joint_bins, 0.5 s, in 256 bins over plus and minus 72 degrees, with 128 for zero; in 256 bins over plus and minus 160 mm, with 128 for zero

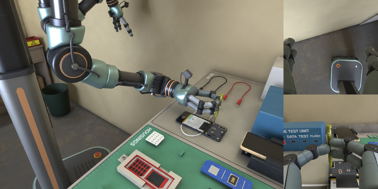R joints -14 1 83 84 72 21, 381 -466 80, 33 -94 -1, -94 -33 2, 0, tips 0 -10 130, 12 6 131, -12 6 131. L joints -4 2 129 1 -103 91, 439 243 161, 37 0 -93, 0 -100 0, 126, tips 0 75 145, 12 -74 147, -12 -74 147. Torso joints 794. Base. Camera -73 -733 398, 47 72 -51, 84 -54 0

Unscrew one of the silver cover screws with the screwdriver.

107 143 140 115 95 150 0 128 128 128 128 128 128 128 128 128 128 128 128 128 128 128 255 128 128 128 128 128 128 128 128 128 128 128 128 128
